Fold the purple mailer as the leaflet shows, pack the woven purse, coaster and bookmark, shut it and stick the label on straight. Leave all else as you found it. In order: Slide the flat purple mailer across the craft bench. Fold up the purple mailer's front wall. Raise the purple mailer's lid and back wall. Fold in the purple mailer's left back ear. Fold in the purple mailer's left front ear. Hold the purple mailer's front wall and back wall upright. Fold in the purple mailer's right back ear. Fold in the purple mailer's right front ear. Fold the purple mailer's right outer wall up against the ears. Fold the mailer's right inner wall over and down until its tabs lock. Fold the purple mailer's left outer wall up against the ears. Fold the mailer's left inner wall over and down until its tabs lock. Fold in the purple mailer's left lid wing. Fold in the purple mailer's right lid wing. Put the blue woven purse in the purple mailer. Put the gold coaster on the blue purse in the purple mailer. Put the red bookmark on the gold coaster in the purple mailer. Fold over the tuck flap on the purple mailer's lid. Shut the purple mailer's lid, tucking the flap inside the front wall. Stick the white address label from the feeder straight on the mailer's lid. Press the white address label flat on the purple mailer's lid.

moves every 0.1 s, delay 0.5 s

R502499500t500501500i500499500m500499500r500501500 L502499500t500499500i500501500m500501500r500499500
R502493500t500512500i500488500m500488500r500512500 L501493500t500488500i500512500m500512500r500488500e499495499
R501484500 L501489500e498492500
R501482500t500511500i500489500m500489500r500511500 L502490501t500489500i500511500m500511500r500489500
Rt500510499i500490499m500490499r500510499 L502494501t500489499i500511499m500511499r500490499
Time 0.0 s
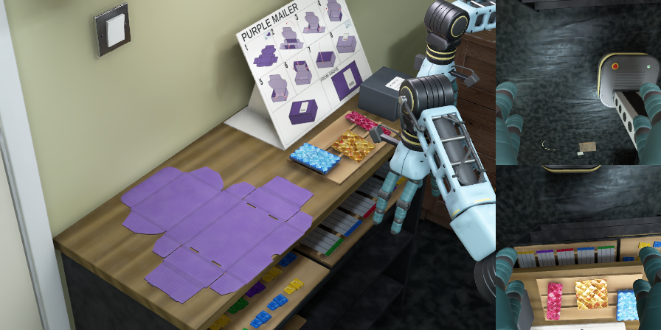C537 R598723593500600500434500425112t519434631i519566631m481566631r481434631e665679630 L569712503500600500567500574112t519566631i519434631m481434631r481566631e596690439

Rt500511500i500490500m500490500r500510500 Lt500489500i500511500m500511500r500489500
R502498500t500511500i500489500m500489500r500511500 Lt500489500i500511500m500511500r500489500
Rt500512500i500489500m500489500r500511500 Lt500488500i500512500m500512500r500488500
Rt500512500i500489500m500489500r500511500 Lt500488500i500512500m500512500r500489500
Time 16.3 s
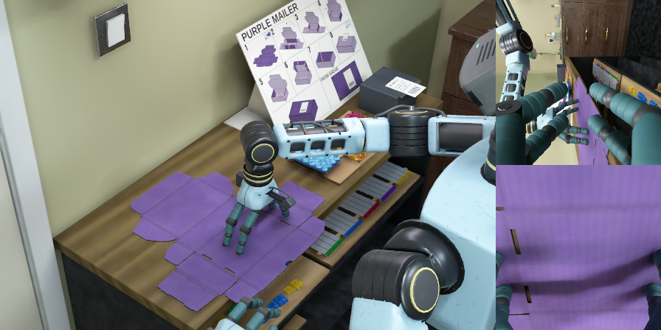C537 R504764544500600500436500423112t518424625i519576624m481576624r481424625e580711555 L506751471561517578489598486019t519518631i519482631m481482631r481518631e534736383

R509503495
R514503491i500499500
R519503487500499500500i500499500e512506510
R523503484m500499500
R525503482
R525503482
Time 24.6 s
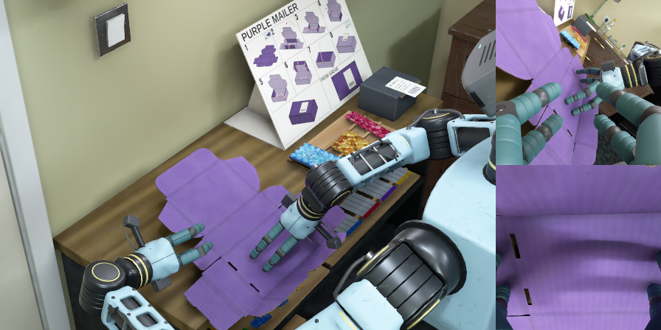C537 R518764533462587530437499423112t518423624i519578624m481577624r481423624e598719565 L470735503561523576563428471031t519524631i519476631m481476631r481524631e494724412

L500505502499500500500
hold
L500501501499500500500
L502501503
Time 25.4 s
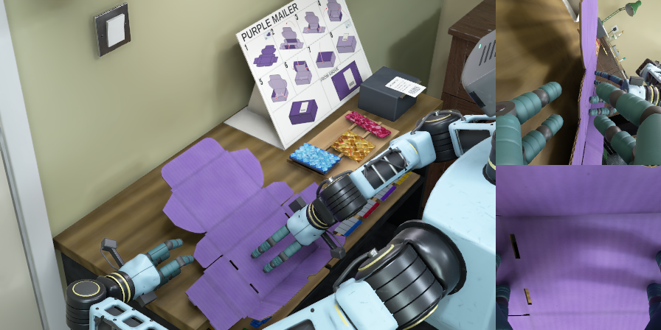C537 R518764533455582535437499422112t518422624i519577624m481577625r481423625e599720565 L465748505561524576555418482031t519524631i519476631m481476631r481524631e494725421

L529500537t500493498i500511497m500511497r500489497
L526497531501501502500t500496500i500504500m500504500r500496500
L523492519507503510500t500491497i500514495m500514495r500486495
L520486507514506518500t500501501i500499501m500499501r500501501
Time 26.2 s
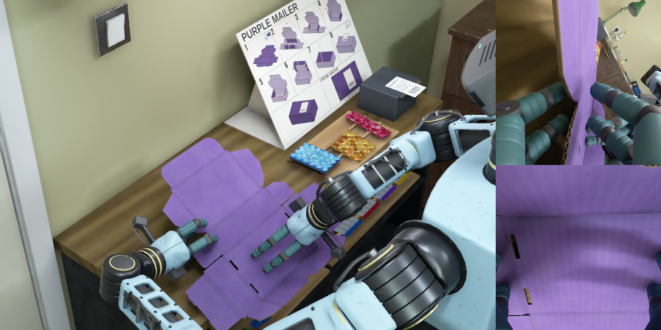C537 R518764533455582535437499422112t518422624i519577624m481577625r481423625e599720565 L479748523561525576557420480017t519518630i519484630m481484630r481516630e496729425

L515499490522510528500i500503500
L515502490522510528500i500507499m500501500
L515506490522510528500i500510499
L514508491522510529500i500512498
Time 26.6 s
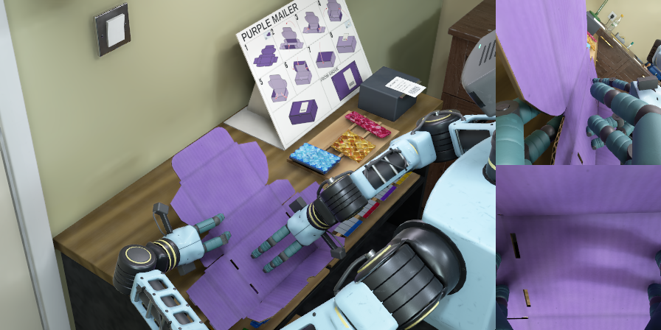C537 R518764533455582535437499422112t518423624i519577624m481578624r481422624e599720566 L485744521560525576574448458026t519519631i519477632m481481631r481519631e498731419

L512511492522510529500i500514497m500502500e510507490
Re498497501 L511513493523510529500i500515496e510507492
L510514493523511529500i500515496
L508515494523511530500i500515496
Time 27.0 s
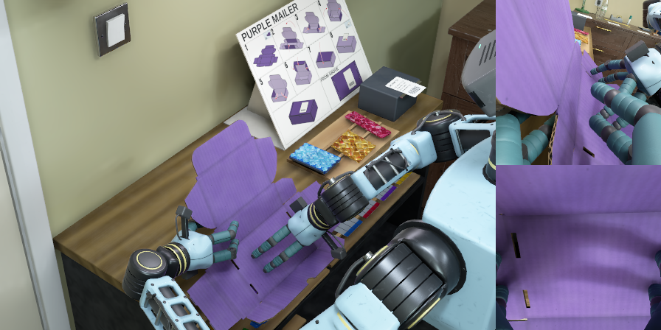C537 R518764533454581535437498422112t518423624i519577624m481578624r481422623e599720566 L489744517560525576580488441031t519519631i519472633m481479631r481519631e502734414

L507515495523511531500i500514496
L506515496523510529500i500513496
L504512497517508522500i500511496
L502508498511505514500
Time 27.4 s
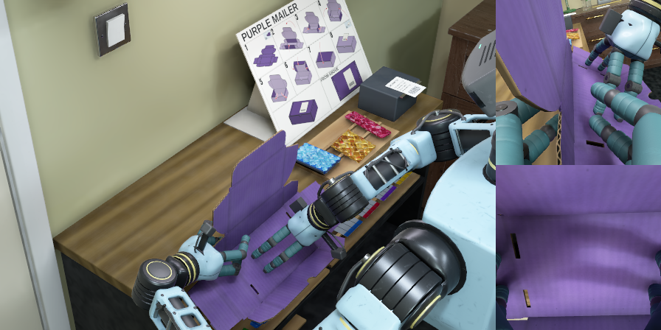C537 R518764533454582536437499422112t518422624i519577624m481578624r481422623e598719566 L493747515560524576569532435026t519519631i519477632m481481631r481519631e505736411

L501505500505502507500
hold
Li500510497
L500503500t500505500i500504497m500495500r500505501
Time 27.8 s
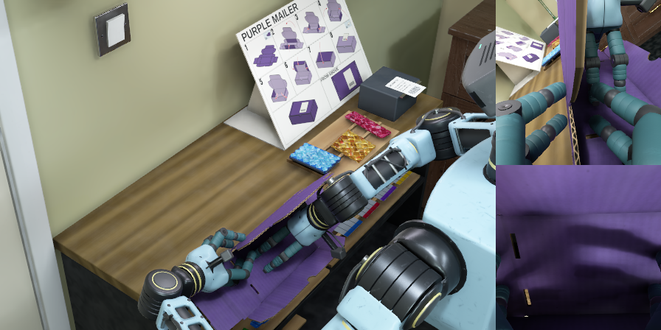C537 R518764533455582535437499422112t518422624i519578624m481578624r481422624e598719566 L495751513560524576545568442020t519519631i519482631m481481631r481519631e509739411

L500503500498500499500i500503497r500505500
L499502501496499496500i500503497
L498498502491497489500i500504498r500503500
L496495502485494480500i500504498
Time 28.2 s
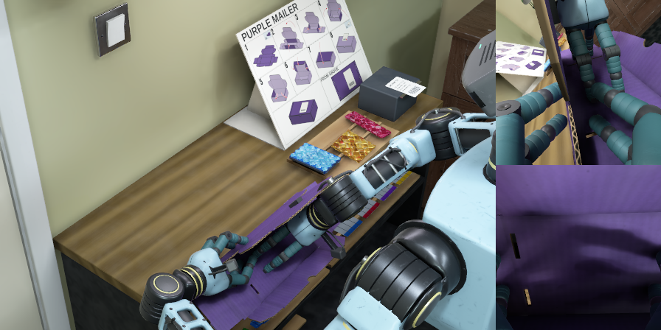C537 R518764533455582535437499422112t518422624i519578624m481578624r481422624e598719566 L495752513560524576540574445022t519519631i519481631m481481631r481519631e510740411

L494492503479492473500i500503499
L492491504476490469500t500505500i500497500m500494500r500506500
L489490505475490468500t500506500i500494500
L487490506475490469500i500493500
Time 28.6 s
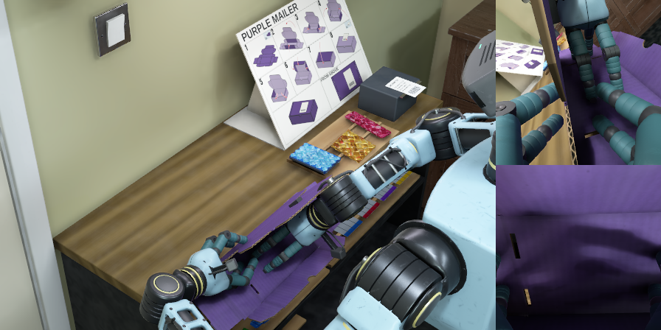C537 R518764533455582535437499422112t518422624i519578624m481578624r481422624e598719566 L495751513560524576544570443029t519524631i519479630m481476631r481523631e509739411

L482489507476490470500i500494500
L478490505478490472500i500495501e484487507
L472491493483493479500i500497501
L468492480490495487500i500499501
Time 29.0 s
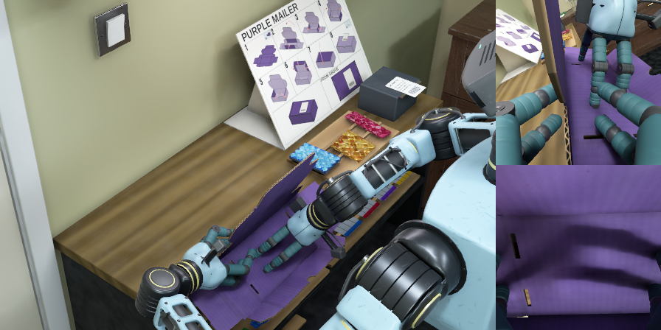C537 R518764533455582535437499422112t518422624i519578624m481578624r481422624e598719566 L493749514561524576568534435035t519528631i519476630m481473632r481527631e506737412

L464493467495497493500
L464495463498499498500t500494500i500505501m500507500r500494500
L473497472501504505500t500487500i500512500m500513500r500488500
L484499485505509513500i500512500m500513500r500488500
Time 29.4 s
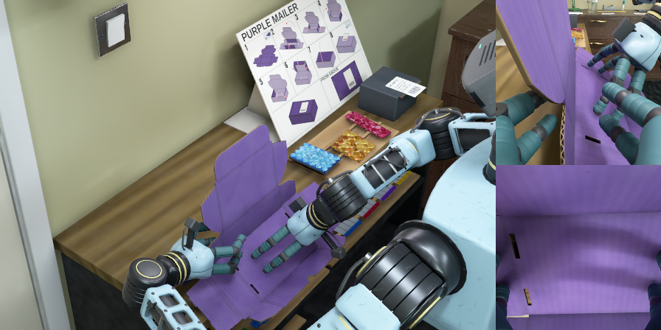C537 R518764533455582535437499422112t518422624i519578624m481578624r481422624e598719566 L486745515561525576579493439044t519530631i519470630m481470632r481530631e501733414

L493501495508514522500t500487500i500512500m500513500r500488500
L497501500511518529500t500494500m500506500r500495500
L498501501513520533500t500495500i500505500m500505500r500495500
L499501501513521534500t500498499i500502499m500503499r500498499
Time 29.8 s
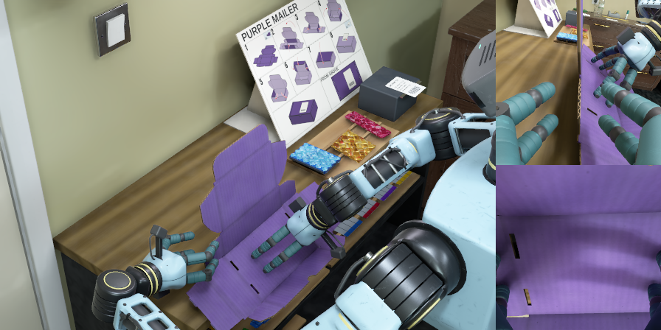C537 R518764533455582535437499422112t518422624i519578624m481578624r481422624e598719566 L474743503561525576579487441035t519525631i519473631m481475632r481525631e498729411

L499501501513521534500t500495498i500506498m500508497r500493498
L499501500513521534500t500499500i500503500m500501500r500497500
L498501500513521535500
L498501500513521535500t500502501i500500501
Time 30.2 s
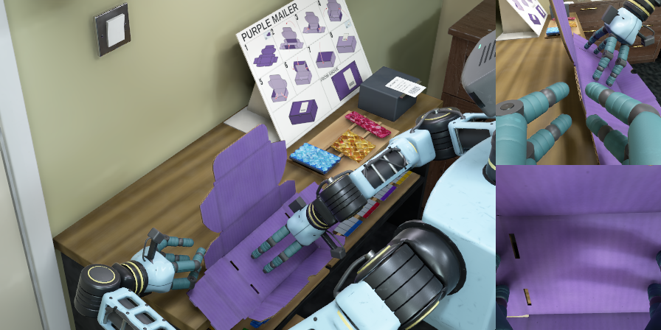C537 R518764533455582535437499422112t518422624i519578624m481578624r481422624e598719566 L473743502565535567566517427012t519513631i519485631m481486632r481516631e495727416

L499501500513521534500
L499501500514521534500m500499500
L499501499514521534500e499494488
L499501499513521534500
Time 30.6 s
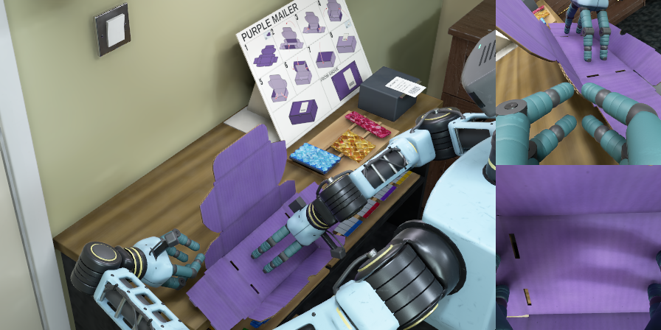C537 R518764533455582535437499422112t518422624i519578624m481578624r481422624e598719566 L472744501563551559533551420007t519511631i519488631m481490631r481511630e493725418

L499501500511519531500
L500501500509516525500
L500501500506510516500
hold
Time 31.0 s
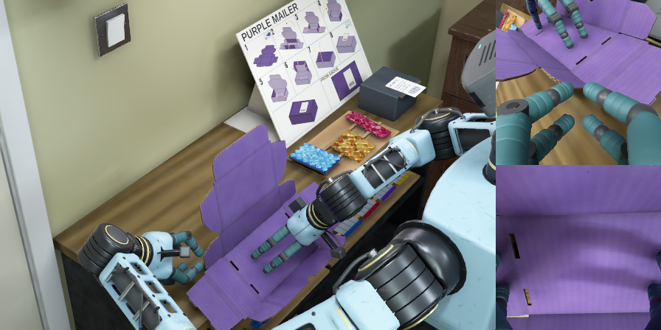C537 R518764533455582535437499422112t518422624i519578624m481578624r481422624e598719566 L472744501552566554489568428008t519512631i519488631m481488631r481512631e493723415

hold
hold
hold
hold
